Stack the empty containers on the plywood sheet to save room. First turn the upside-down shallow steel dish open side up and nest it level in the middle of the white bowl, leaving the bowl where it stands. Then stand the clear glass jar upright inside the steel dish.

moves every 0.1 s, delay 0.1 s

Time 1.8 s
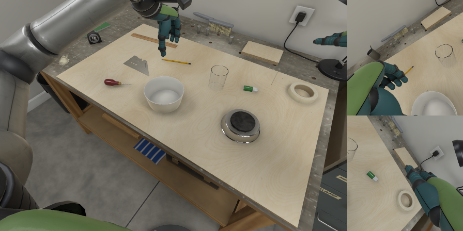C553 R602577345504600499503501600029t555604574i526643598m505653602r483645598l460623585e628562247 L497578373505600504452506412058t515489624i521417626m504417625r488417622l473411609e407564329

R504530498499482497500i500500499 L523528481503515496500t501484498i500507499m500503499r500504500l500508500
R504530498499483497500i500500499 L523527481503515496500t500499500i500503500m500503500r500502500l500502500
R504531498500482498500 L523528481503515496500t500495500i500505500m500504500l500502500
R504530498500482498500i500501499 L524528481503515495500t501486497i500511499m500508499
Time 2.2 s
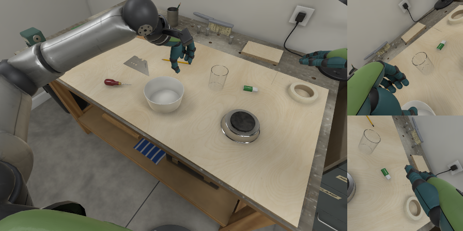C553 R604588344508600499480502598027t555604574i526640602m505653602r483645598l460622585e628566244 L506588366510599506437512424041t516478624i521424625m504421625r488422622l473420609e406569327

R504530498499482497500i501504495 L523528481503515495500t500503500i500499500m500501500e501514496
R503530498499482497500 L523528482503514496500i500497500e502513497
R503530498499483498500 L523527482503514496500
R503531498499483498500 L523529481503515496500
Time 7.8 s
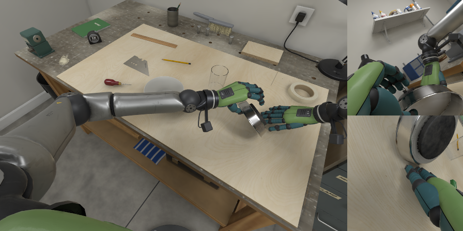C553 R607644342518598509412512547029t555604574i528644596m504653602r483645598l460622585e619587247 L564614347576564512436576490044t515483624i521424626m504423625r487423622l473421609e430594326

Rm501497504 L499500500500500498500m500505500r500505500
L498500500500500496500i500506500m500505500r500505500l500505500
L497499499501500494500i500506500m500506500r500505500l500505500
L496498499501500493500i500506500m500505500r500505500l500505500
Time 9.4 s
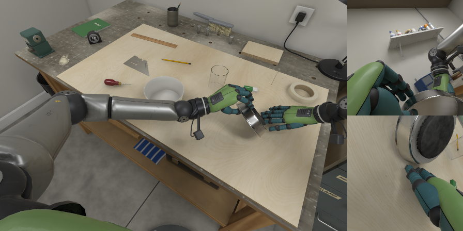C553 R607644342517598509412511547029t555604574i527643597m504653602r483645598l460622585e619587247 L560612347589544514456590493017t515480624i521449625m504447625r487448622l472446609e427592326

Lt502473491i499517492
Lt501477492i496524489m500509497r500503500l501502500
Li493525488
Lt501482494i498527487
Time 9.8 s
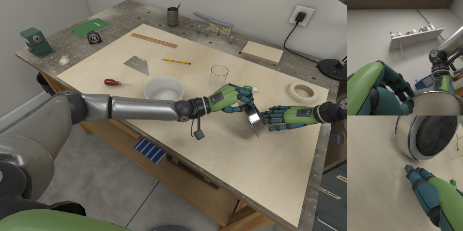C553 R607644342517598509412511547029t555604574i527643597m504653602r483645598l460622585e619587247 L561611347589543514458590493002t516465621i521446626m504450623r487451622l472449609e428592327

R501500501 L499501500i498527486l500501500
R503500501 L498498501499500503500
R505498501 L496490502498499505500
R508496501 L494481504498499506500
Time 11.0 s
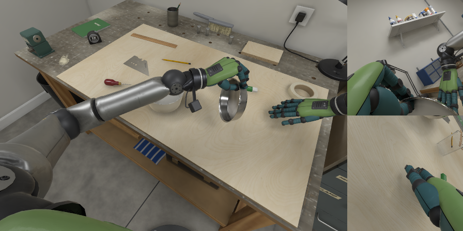C553 R616635343518598508412512547028t555604574i527643597m504652604r483645598l460622585e621581249 L552593353577562515440578483000t514468624i521458623m505456624r487454622l472451609e422601318

R507483501 L476486520494494515500
R505488501 L477486520494494516500
R503492501 L476486521494494516500
R501496500 L475490521494494516500
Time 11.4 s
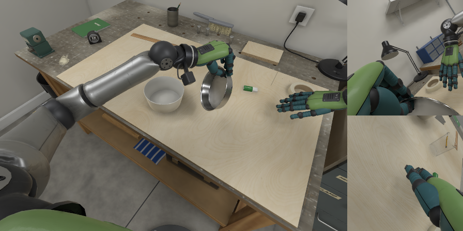C553 R619628344518598508412512547028t555604574i527643597m505651605r483645598l460622585e622578250 L540587362559579515426560470000t514468624i521458623m503456623r487454622l472451609e419594323

L475495522494495516500
L474504523493495516500
L473510524493494516500
L472515524494494516500
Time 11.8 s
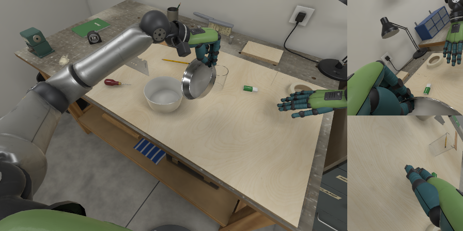C553 R619627344518598508412512547028t555604574i527643597m505651605r483645598l460622585e622577250 L528586371538592510418539458000t514468624i521457623m503456623r487454622l472451609e418584327

L472517525494494517500
L472519525494494517500
L473519525494494516500
L474518523494495515500
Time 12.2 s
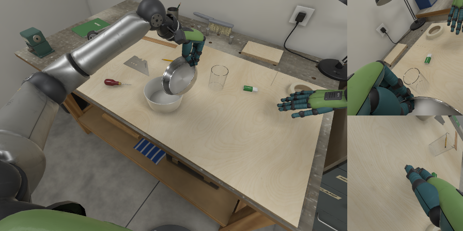C553 R619627344518598508412512547028t555604574i527643597m505651605r483645598l460622585e622577250 L515594382514599503416514448000t514468624i521457623m503456623r487454622l472451609e418578330

L477515521495496514500
L483511515496497510500
L489506509498498506500
L495502504499499504500
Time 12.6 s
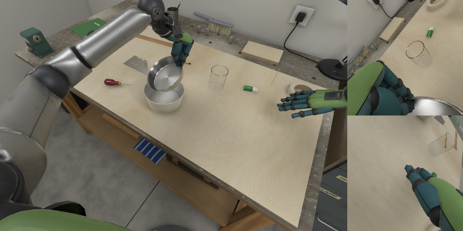C553 R619627344518598508412512547028t555604574i527643597m505651605r483645598l460622585e622577250 L504602390495600495419493442000t514468624i521457623m503456623r487454622l472451609e421575332

L499500501
Li498514493m502508495
hold
hold
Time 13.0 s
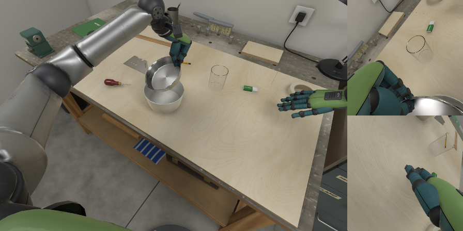C553 R619627344518598508412512547028t555604574i527643597m505651605r483645598l460622585e622577250 L503602391493600495419491442000t514468624i521457623m504456623r487454622l472451609e421575332

L501502500500499501500
L501505501501498501500
L501510502503498501500
L501515503504498501500
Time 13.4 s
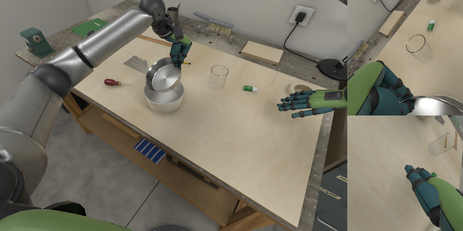C553 R619627344518598508412512547028t555604574i527643597m505651605r483645598l460622585e622577250 L503603391493600496420491441000t514468624i520456623m504456623r487454622l472451609e421575332

L501519502503498501500
L501520501502499500500
L500520500e496505497
L500520500
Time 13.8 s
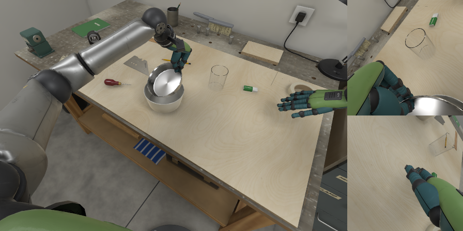C553 R619627344518598508412512547028t555604574i527643597m505651605r483645598l460622585e622577250 L503611392492600501421494438000t515468624i520456623m504456623r487454622l472451609e420579330

L500517501
L501515500i498513493m501509494
L501512500
L501508500
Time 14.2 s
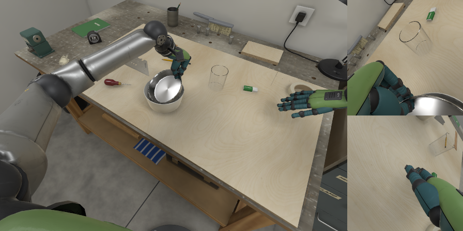C553 R619627344518598508412512547028t555604574i527643597m505651605r483645598l460622585e622577250 L503620393492600501421495439000t515467624i521456623m504456623r487454622l472451609e420582329

L500505500
L500503500
hold
hold
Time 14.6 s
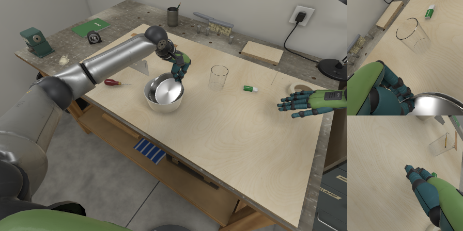C553 R619627344518598508412512547028t555604574i527643597m505651605r483645598l460622585e622577250 L504622393492600501421495439000t515467624i521456623m505456623r487454622l472451609e420582329

hold
L500500500t502484495i498507497m500505497
Lt501500500i500501500m500501500
Lt500501500i501499500m500499500r500499500l500499500
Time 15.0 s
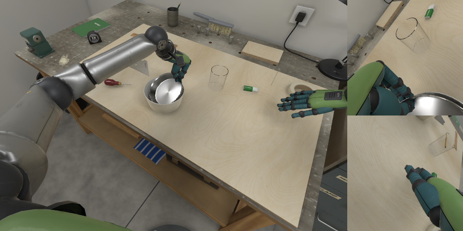C553 R619627344518598508412512547028t555604574i527643597m505651605r483645598l460622585e622577250 L504622393492600501421495439000t515468624i521456624m504456623r487454622l472451609e420583329

Lt500501500i501500500m501498500r500498500l500498500
L500499500t499501499i500499500m500497499r500497500l500497500
Lt500502499i500498500m500497500r500496500l500496500
Lt500507500i501488501m500486501r500488500l500490500
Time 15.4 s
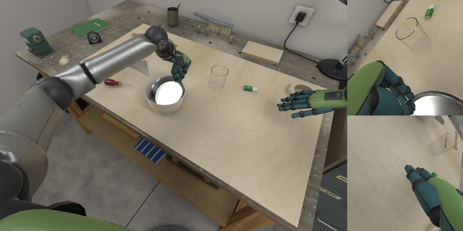C553 R619627344518598508412512547028t555604574i527643597m505651605r483645598l460622585e622577250 L504622393492600501421494439001t515470624i521454624m504454623r487452622l473450609e420582329

Lt500510501i500483502m500481502r500485500l500481500
Lt500506501l500484500
Lt500501500i499489500m500490501r500491500
Lt500497500r500495500
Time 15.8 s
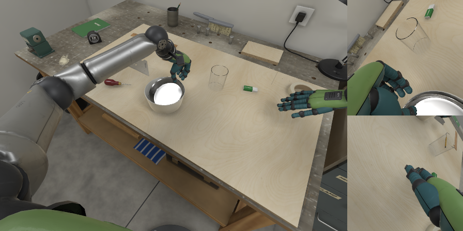C553 R619627344518598508412512547028t555604574i527643597m505651605r483645598l460622585e622577250 L504622393492600501421494439026t515478624i522439626m504437625r487438622l472433610e420582329

Lt500496500
Li500498500
Lr500499500
Lt500499500
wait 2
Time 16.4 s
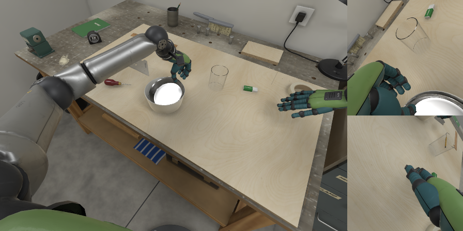C553 R619627344518598508412512547028t555604574i527643597m505651605r483645598l460622585e622577250 L504622393492600501421494439026t515474624i521433625m504433625r487432622l472430609e420582329

L500502499
L499505498
L499508497
L499511498
L500513499
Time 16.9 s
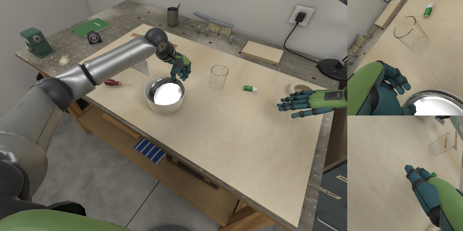C553 R619627344518598508412512547028t555604574i527643597m505651605r483645598l460622585e622577250 L503624392492600501421494439026t515474624i521433625m504433625r487432622l472430609e420583329

L500513500
L500512500
L500510500
L499509500
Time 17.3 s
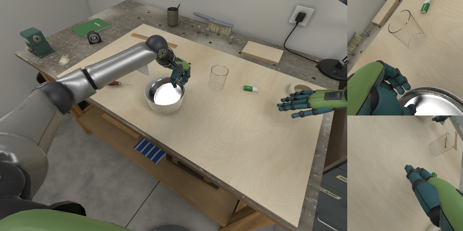C553 R619627344518598508412512547028t555604574i527643597m505651605r483645598l460622585e622577250 L503630392492600501421494439026t515474624i521433625m504433625r487432622l472430609e420585328

L498512499
L498514499
L498515499t500498500
L498515499
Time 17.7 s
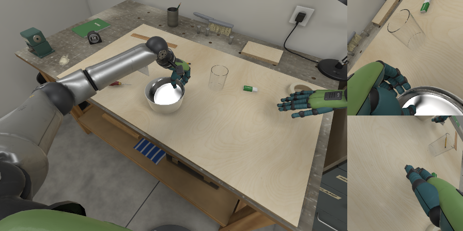C553 R619626344518598508412512547028t555604574i527643597m505651605r483645598l460622585e622577250 L503630392492600501421494438028t515476624i521433625m504433625r487432622l472430609e420586328

Lt501496501
hold
Lt502495501
Li500502500m500502500r500503500l500503500
L499512500t501492499i500504500m500505500r500506500l500505500
L499510500t501492499l500505500
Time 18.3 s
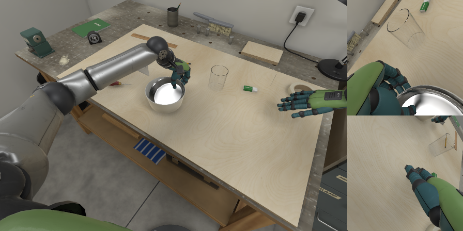C553 R619626344518598508412512547028t555604574i527643597m505651605r483645598l460622585e622577250 L503630392492600500421494438027t514475625i521434625m504434625r487433622l472431609e420586328

L500505500i500504500m500505500r500506500l500505500
L501500500i500504500m500505500r500506500l500506500
L502495501t501492499i500504500m500505500r500506500l500506500
L502491501t501493500i500504500m500505500r500506500l500506500
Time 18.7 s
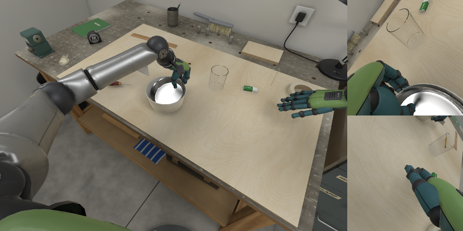C553 R619627344518598508412512547028t555604574i527643597m505651605r483645598l460622585e622577250 L504630392491600500421493439016t514470625i521439625m504440625r487441622l472439609e421585328

L501491500i500504500m500505500r500506500l500506500
L500495500t500496500i500505500m500501500r500505500l500506500
R500500500 L500498500t500495500i500505500m500499500
L500499500t500498500
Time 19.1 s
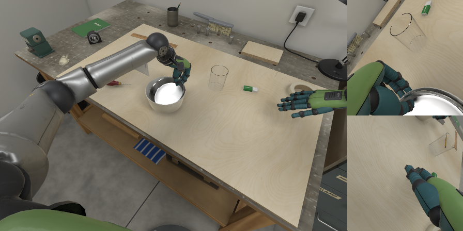C553 R619627344518598508412512547028t555604574i527643597m505651605r483645598l460622585e622577250 L504627392492600501421494439007t515465625i521443626m504444626r487447623l472446610e420585328

Lt501491497i500504498m500503499r501503499
Lt502480492i499509496m500507498r501504498
Lt504469485i499515493m500510496r501505497
Lt504468484i499517492m500509496r501506497
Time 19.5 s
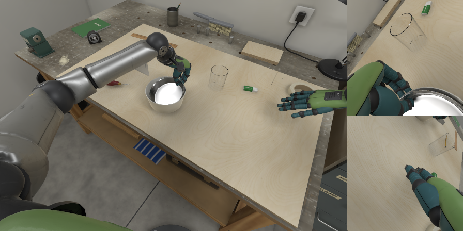C553 R619627344518598508412512547028t555604574i527643597m505651605r483645598l460622585e622577250 L504627392492600501421494439004t515463624i521444625m504445625r487447622l472447609e420585328

Lt504468485i499518492m501510496l500501500
Lt503469485
Li495518492
Lt501468484
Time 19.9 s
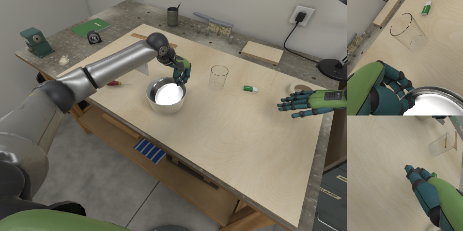C553 R619627344518598508412512547028t555604574i527643597m505651605r483645598l460622585e622577250 L504627392492600501421494439002t517462624i525444625m505446626r488449621l472448609e420585328

Lm500509495
hold
Lt501470485i502520491m500509495r500502499
L500500500i503520491r500501500
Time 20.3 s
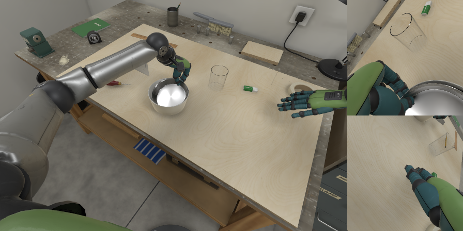C553 R619627344518598508412512547028t555604574i527643597m505651605r483645598l460622585e622577250 L504627392492600501421494439001t517461624i517443625m505446625r488451621l472448609e420585328

L500502500t499470485
L500503500r501502499
L499505499r501504498
L499508499
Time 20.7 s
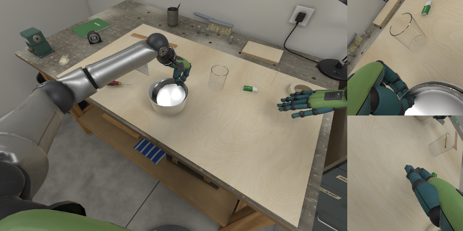C553 R619627344518598508412512547028t555604574i527643597m505651605r483645598l460622585e622577250 L504627392492600501421494439001t517461624i517444625m504447625r488451621l472448609e420585328

L498510499t499471485r500503499
L498511498
L498512498t498471485
Lt498471486i503520491r501503499
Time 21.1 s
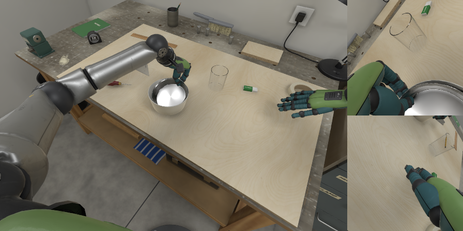C553 R619626344518598508412512547028t555604574i527643597m505651605r483645598l460622585e622577250 L504628392493600502421495439000t517461623i516444625m504447625r488452621l472448609e420585328

hold
Lm500508496
Lt497471486i499519492
Lt499473488i498517493m500507497r500502499
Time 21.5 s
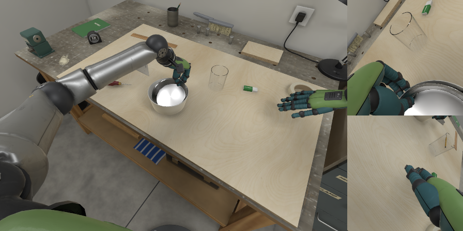C553 R619627344518598508412512547028t555604574i527643597m505651605r483645598l460622585e622577250 L504628392493600502421495438000t517461624i522444625m504447624r488452621l472448609e420585328

Lt498486495i498509497m501503499r500501499
Lt500499500i497500500m501500500r500501500
L498509499t500501500i499499500m500499500r500499500l500499500
Li499498500m500498500r500499500l500498500
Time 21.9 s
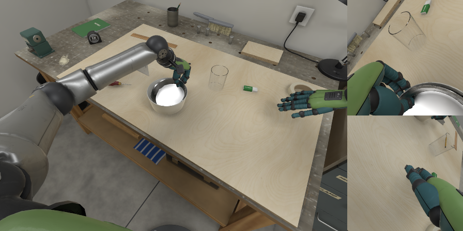C553 R619627344518598508412512547028t555604574i527643597m505651605r483645598l460622585e622577250 L504629392493600501421495438003t517462624i523443626m505446625r488451621l472448609e420586328

Lt500502499i499498499r500498500l500497500
Lt500503500i500497500m500497500r500496500l500496500
Lt499510500i500491500m500490500r500484501l500488500
Lt498513501i499491500m500489500r500486500l500489500
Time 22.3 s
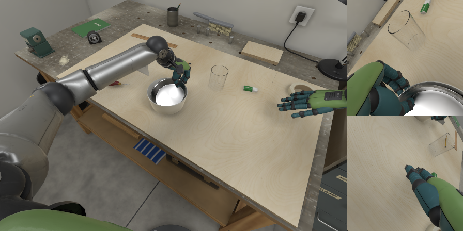C553 R619627344518598508412512547028t555604574i527643597m505651605r483645598l460622585e622577250 L504629392492600501421494439008t517464623i522440625m504443625r488448621l472444609e420586328

Lt498513501i499494500r500491500
Lt498510500r500494500l501493500
Lt499506500
Lt499503500
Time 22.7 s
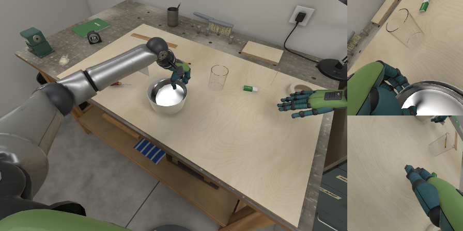C553 R619627344518598508412512547028t555604574i527643597m505651605r483645598l460622585e622577250 L503631391492600500421494439031t515478624i521433625m504433625r488434622l472432609e420586327

Lt500498500
Lt500495500
Lt501494500
Lt501494500
hold
L500502500t501494500
L500503500
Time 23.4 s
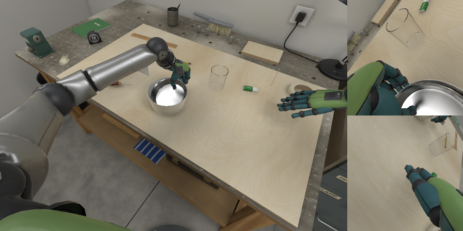C553 R619627344518598508412512547028t555604574i527643597m505651605r483645598l460622585e622577250 L503631391492600501421494439028t515476624i521433625m504433625r488432622l473430609e420586327

L501506501
L501509501t500495500
L500511500
L499513500t501493499
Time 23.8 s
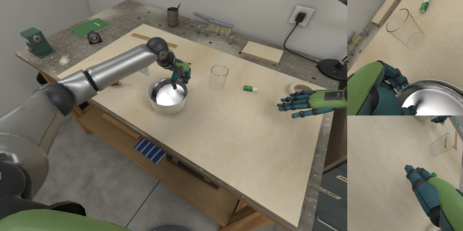C553 R619626344518598508412512547028t555604574i527643597m505651605r483645598l460622585e622577250 L504631392492600501421494439029t515476625i521433625m504433625r488432622l473430609e420586328

hold
L499513500t501492498
hold
Lt501491498
Lt501492499i500501500r500501500
L501510500t501492500i500505500m500504500r500506500l500505500
L502508500t501494500i500505500
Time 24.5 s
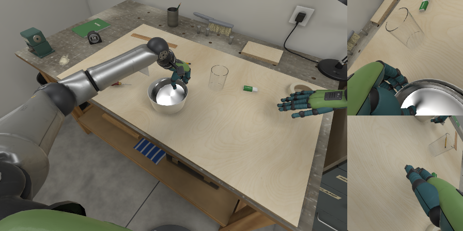C553 R619626344518598508412512547028t555604574i527643597m505651605r483645598l460622585e622577250 L504631392491600500421493439028t514477625i521434626m504434625r488434622l473431610e421586328

L503504499t501493500i500506500m500504500r500506500l500505500
L504499499t501491499i500506500m500505500r500506500l500506500
L506494499t502491499i500506500r500506500l500506500
L507490498t502492499i500501499m500505500r500506500l500506500
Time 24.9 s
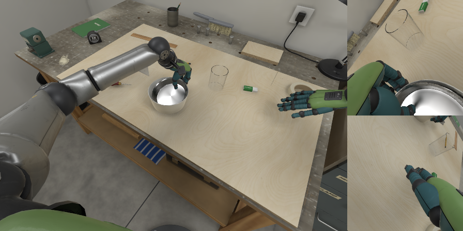C553 R619627344518598508412512547028t555604574i527643597m505651605r483645598l460622585e622577250 L505630391491600500421493439018t514472625i521440626m504439625r488441622l472438610e421586328

L505491499t501495500m500505500r500506500l500506500
L503494499t500496500m500505500r500506500l500506500
L501497500t500496500m500505500
Lt500495500i500499501m500505500r500501499
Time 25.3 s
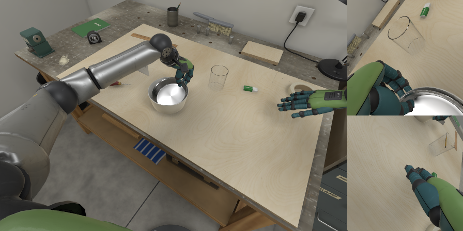C553 R619627344518598508412512547028t555604574i527643597m505651605r483645598l460622585e622577250 L507627391492600501421494438009t515465624i521440625m504444626r487447623l472445610e422585328

Lt500495499i499501500m500501499r500500499l500499500
Lt502485494i499507498m500503497
Lt503474488i499513495m500506496r500501499
Lt504469485i499515494m500510495r501504498
Lt503471486r501505498
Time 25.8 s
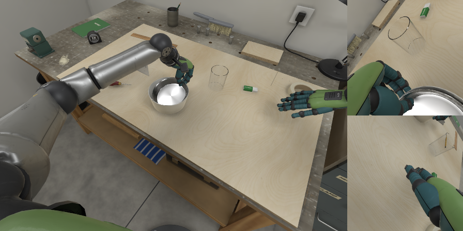C553 R619627344518598508412512547028t555604574i527643597m505651605r483645598l460622585e622577250 L507627391492600501421494439004t515462624i521442625m504444625r487446622l472445610e422585328

Li500515494m501512495r501506497l500501500
Lt503471486i500516494
Lr501505498
Lr501504499
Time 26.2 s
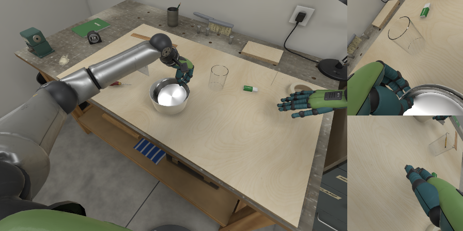C553 R619627344518598508412512547028t555604574i527643597m505651605r483645598l460622585e622577250 L507627391492600501421494439003t516461624i520442625m504446626r488448622l472446610e422585328

Lr501503499
Lr500504498
L500500499m501511494
L500501499
L499503499
L499505499r501503499
L499508499e498499500
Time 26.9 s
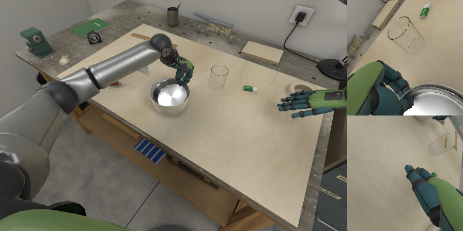C553 R619627344518598508412512547028t555604574i527643597m505651605r483645598l460622585e622577250 L507627391492600501421495439003t516461624i520442625m505446625r487448621l472446610e422586328

L499510499i500515493
L498511499
L498513498
Lt502470485m500510495
